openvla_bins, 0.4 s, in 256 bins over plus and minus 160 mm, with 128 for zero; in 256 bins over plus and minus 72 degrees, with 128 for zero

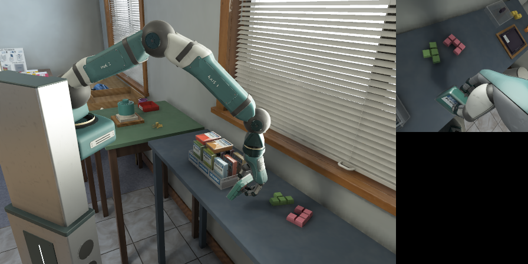R 148 169 937, -44 55 71, 53 80 -28, 19, tips 15 32 123, 21 66 125, 5 67 125. Base. Camera 643, 2 -92 -39

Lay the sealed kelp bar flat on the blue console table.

121 121 158 129 77 104 12 128 128 128 128 128 128 128 128 128 128 128 128
